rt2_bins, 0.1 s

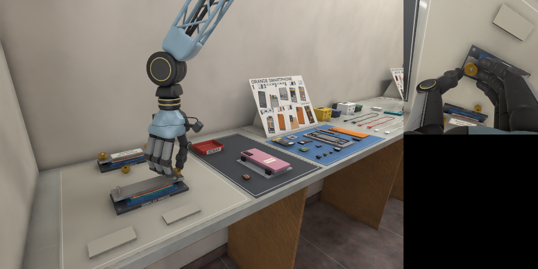R 746 -12 59, 0 0 -100, -18 98 1, 31, tips 0 -29 176, 30 26 178, 0 26 178, -30 25 178. Base. Camera 278 323 358, 68 -66 -33, -70 -71 -1

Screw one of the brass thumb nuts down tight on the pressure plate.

0 127 129 129 129 128 166 203 128 128 128 128 128 128 128 128 128 128 128 128 128 128 128
